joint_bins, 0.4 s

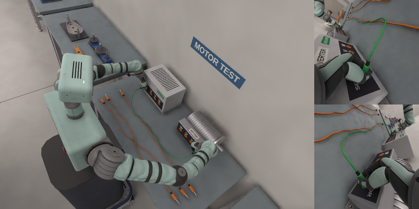R joints 57 48 -63 52 129 -71 -76, 563 -294 69, 23 -13 -97, -3 99 -14, 8, tips 18 26 104, 18 47 106, 5 47 105. L joints 47 44 -39 50 114 -79 -74, 558 327 53, 24 14 -96, -2 99 14, 0, tips 13 -37 102, 17 -42 105, 4 -40 104. Torso joints 368. Base. Camera -57 -539 1208, 42 46 -78, 83 -55 12

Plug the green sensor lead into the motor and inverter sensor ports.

128 128 128 129 128 128 128 0 128 128 128 128 128 128 128 128 128 125 130 128 133 127 130 129 0 126 141 133 129 115 134 128 124 130 128 128 128 128
